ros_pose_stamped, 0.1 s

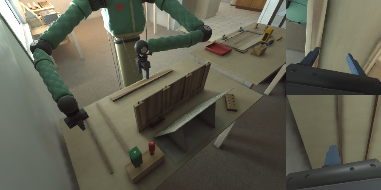R 886 -421 83, 0 0 -100, -49 87 0, 0. L 599 21 171, 1 0 -100, 92 39 1, 80. Base. Camera 1436 -133 782, -71 11 -69, 22 97 -7
right_pose: {position: {x: 0.8863, y: -0.4212, z: 0.0828}, orientation: {x: 0.256, y: -0.967, z: -0.001, w: 0.001}}
right_gripper: {position: 0.0000}
left_pose: {position: {x: 0.5993, y: 0.0211, z: 0.1712}, orientation: {x: 0.551, y: 0.834, z: 0.003, w: 0.003}}
left_gripper: {position: 0.0803}
base: {forward: 0.0000, left: 0.0000, turn_left: 0.000}

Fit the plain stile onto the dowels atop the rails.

right_pose: {position: {x: 0.8863, y: -0.4211, z: 0.0829}, orientation: {x: 0.256, y: -0.967, z: 0.000, w: 0.001}}
left_pose: {position: {x: 0.5558, y: 0.0345, z: 0.1356}, orientation: {x: 0.554, y: 0.832, z: -0.001, w: 0.002}}
base: {forward: -0.0002, left: -0.0001, turn_left: 0.000}
